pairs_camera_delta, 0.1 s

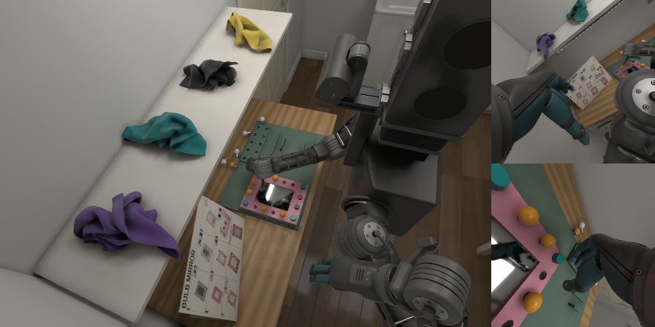R 73 20 1362, 48 2 88, -86 -19 47, 42, tips 15 18 124, 24 75 125, 6 75 125, -10 40 66. L 214 252 617, 11 54 84, 93 25 -28, 96, tips 15 12 123, 21 -106 124, 4 -106 125, -13 -107 122. Base. Camera 1250, -11 -54 -84

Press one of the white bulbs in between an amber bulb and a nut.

R: position x=-41 y=-45 z=+34 rotation rx=-16.2 ry=-3.3 rz=-1.7 thumb thumb_x=+0 thumb_y=+0 thumb_z=+0 index index_x=+0 index_y=+0 index_z=+0 middle middle_x=+0 middle_y=+0 middle_z=+0 ring ring_x=+0 ring_y=+0 ring_z=-1 | L: position x=+0 y=+0 z=+0 | base forward=+0 left=+0 turn_left=+0.0
